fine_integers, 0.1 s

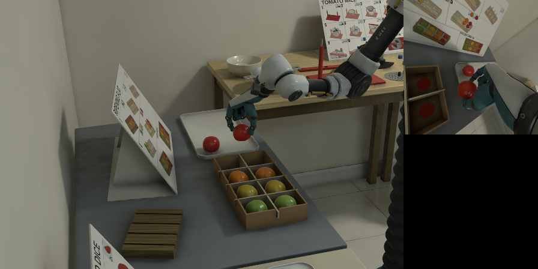R 449 -471 102, 1 -1 -100, 30 -96 1, 31, tips 16 16 124, 16 77 125, 6 45 63, -10 43 56, -22 41 51. Base. Camera 1482 531 749, -60 -69 -42, -74 67 -5
44948,-47085,10217,30990,4685,65,3056,1564,1552,12440,1552,7685,12522,636,4532,6274,-1001,4319,5577,-2171,4137,5116,0,0,0

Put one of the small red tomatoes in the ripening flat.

46747,-42019,10148,31018,4550,54,1556,1670,2740,12264,1642,6586,12350,638,4544,6278,-1015,4349,5551,-2099,4057,5199,11,-16,-2
